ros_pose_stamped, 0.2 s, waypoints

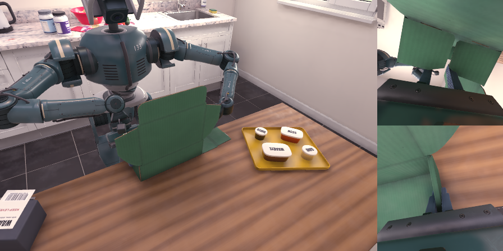R 457 -112 886, 51 2 -86, 5 -100 0, 9. L 423 111 924, 3 -98 -20, 100 4 -8, 32. Base. Camera 1015 -241 1473, -67 42 -61, 51 86 3
right_pose: {position: {x: 0.4568, y: -0.1124, z: 0.8860}, orientation: {x: -0.964, y: -0.023, z: -0.264, w: 0.004}}
right_gripper: {position: 0.0088}
left_pose: {position: {x: 0.4229, y: 0.1111, z: 0.9243}, orientation: {x: 0.516, y: 0.577, z: -0.460, w: 0.435}}
left_gripper: {position: 0.0324}
base: {forward: 0.0000, left: 0.0000, turn_left: 0.000}

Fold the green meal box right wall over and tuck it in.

right_pose: {position: {x: 0.4573, y: -0.1104, z: 0.8770}, orientation: {x: -0.964, y: -0.023, z: -0.264, w: 0.006}}
right_gripper: {position: 0.0079}
left_pose: {position: {x: 0.4229, y: 0.1112, z: 0.9214}, orientation: {x: 0.515, y: 0.578, z: -0.460, w: 0.435}}
left_gripper: {position: 0.0328}
base: {forward: 0.0001, left: 0.0001, turn_left: 0.000}
